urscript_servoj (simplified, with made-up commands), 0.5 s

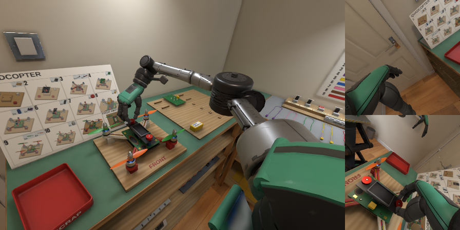R joints 106 51 -100 58 133 -87 -86, 564 -318 973, -1 0 -100, -3 100 0, 19, tips 15 30 124, 24 63 125, 6 64 125, -10 42 56, -22 42 51. L joints 52 75 -14 130 74 -94 42, 432 287 1085, 1 0 -100, -100 1 -1, 96, tips 15 12 123, 21 -106 124, 4 -106 125, -13 -107 122, -28 -104 102. Torso joints 231. Base. Head -46 26. Camera 128 -65 1304, 56 -64 -52, -71 -70 10
right: servoj([1.8495, 0.8941, -1.7524, 1.0183, 2.3291, -1.5136, -1.5085])
right: rq_move(206)
right: set_thumb([0.015, 0.030, 0.124])
right: set_index([0.024, 0.063, 0.125])
right: set_middle([0.006, 0.064, 0.125])
right: set_ring([-0.010, 0.042, 0.056])
right: set_little([-0.022, 0.042, 0.051])
left: servoj([0.9063, 1.3154, -0.2447, 2.2759, 1.2947, -1.6357, 0.7343])
left: rq_move(0)
left: set_thumb([0.015, 0.012, 0.123])
left: set_index([0.021, -0.106, 0.124])
left: set_middle([0.004, -0.106, 0.125])
left: set_ring([-0.013, -0.107, 0.122])
left: set_little([-0.028, -0.104, 0.102])
set_torso([0.231])
set_base([0.000, 0.000, 0.0000])
set_head([-0.7984, 0.4555])

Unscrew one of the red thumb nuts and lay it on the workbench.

right: servoj([2.0231, 1.2289, -1.8908, 1.6352, 1.8348, -0.9129, -0.2526])
right: rq_move(177)
right: set_thumb([0.015, 0.025, 0.124])
right: set_index([0.024, 0.069, 0.125])
right: set_middle([0.006, 0.069, 0.125])
right: set_ring([-0.010, 0.041, 0.062])
right: set_little([-0.021, 0.039, 0.056])
left: servoj([0.9073, 1.3142, -0.2451, 2.2757, 1.2938, -1.6369, 0.7338])
set_base([0.000, 0.000, -0.0002])
set_head([-0.7958, 0.4548])
